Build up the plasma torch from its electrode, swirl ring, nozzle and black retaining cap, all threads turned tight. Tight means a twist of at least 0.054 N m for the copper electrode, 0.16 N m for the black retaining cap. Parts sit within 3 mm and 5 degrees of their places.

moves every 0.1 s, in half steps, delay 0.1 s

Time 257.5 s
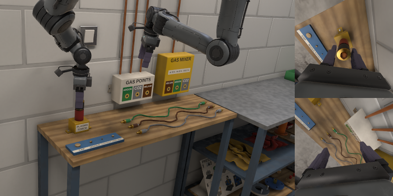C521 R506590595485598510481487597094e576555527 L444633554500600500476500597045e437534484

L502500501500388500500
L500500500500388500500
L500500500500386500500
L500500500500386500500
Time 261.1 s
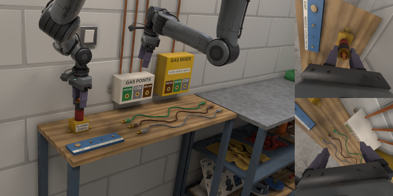C521 R506590595485598510481487597094e576555527 L444633554501600500427500568037e442538481

L500500500501614503500
L502500501502614501500
L502500501502614501500
L500500500502614501500
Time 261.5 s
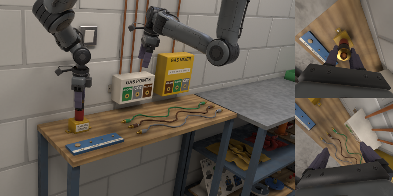C521 R506590595485598510481487597094e576555527 L444633554501600500515500599037e436532486

L500500500502614501500
L500500500502616501500
L503500499502618501500
L500500500502608501500
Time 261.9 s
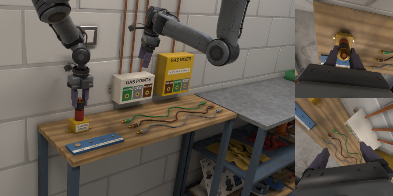C521 R506590595485598510481487597094e576555527 L444633554500600500579500562037e432526490

L500500500500568500500
L500498500500526500500
hold
hold
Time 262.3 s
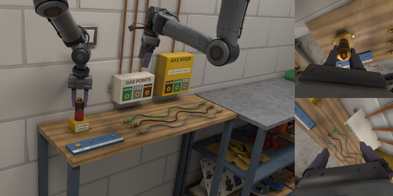C521 R506590595485598510481487597094e576555527 L444633554500600501599500515037e430523493

L500498500500500500513
hold
hold
hold
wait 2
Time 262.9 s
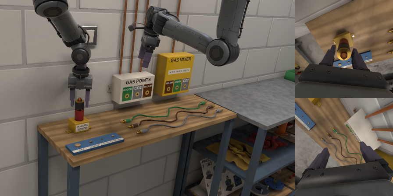C521 R506590595485598510481487597094e576555527 L444633554500600501599500515049e430523493

hold
L500492500
L500482500
L498468499
L498456499
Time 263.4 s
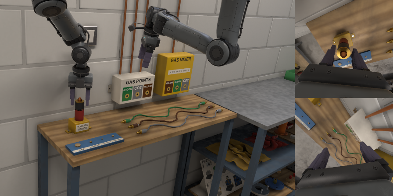C521 R506590595485598510481487597094e576555527 L445631554500600501599500515049e429522492

L501452498504496500500
L503454495511490501500
L506460483517484501500
L508466473522480504500
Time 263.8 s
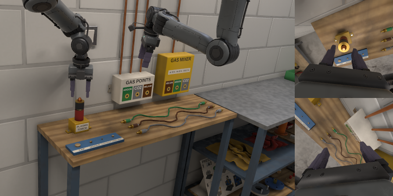C521 R506590595485598510481487597094e576555527 L445622554500600503599500517049e422519487

L513470458525476503500
L517474446527476504500
L522478435525478503500
L525480432523480502500
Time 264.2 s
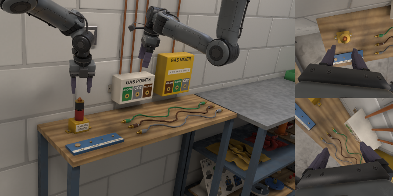C521 R506590595484598510481487597094e576555527 L447614545494597523594498534049e413520468

L518486447517484501500
L511492463511490501500
L505496485
hold
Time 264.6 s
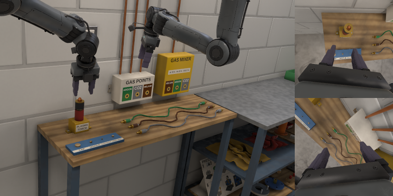C521 R506590595485598510481487597094e576555527 L451611533489593534589494545049e410519452

hold
hold
hold
hold
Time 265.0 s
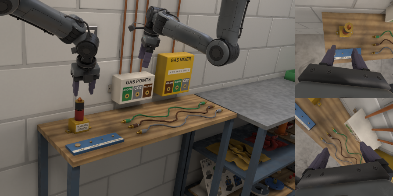C521 R506590595485598510481487597094e576555527 L451611532489593535589493545049e410519451

hold
hold
hold
hold
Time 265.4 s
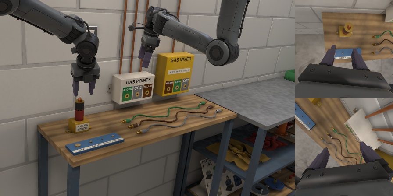C521 R506590595485598510481487597094e576555527 L451611532489593535589493545049e410519451

hold
hold
hold
hold
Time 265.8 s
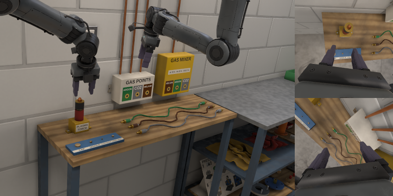C521 R506590595485598510481487597094e576555527 L451611532489593535589493545049e410519451

done
